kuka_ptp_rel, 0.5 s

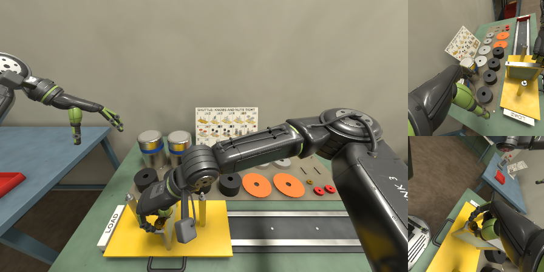R joints 104 14 -96 120 89 -44 19, 278 120 229, -1 3 -100, -1 100 3, 2, tips 0 35 124, 31 59 125, 6 45 69, -10 42 62, -21 41 56. L joints 85 59 -46 76 108 -101 -20, 474 337 373, -19 -15 -97, -64 77 0, 96, tips 15 12 123, 21 -106 124, 4 -106 125, -13 -107 122, -28 -104 102. Torso joints 396. Base. Head 0 34. Camera 111 3 617, 82 0 -57, 0 -100 0

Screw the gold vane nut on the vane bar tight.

R: PTP_REL {A1 -0.02, A2 0.03, A3 0.00, A4 0.00, A5 0.02, A6 0.00, A7 -0.05}
R: GRIP(0.0)
R: SET_thumb({thumb_x 8.1, thumb_y -0.4, thumb_z -1.1})
R: SET_index({index_x -3.8, index_y -0.1, index_z -0.6})
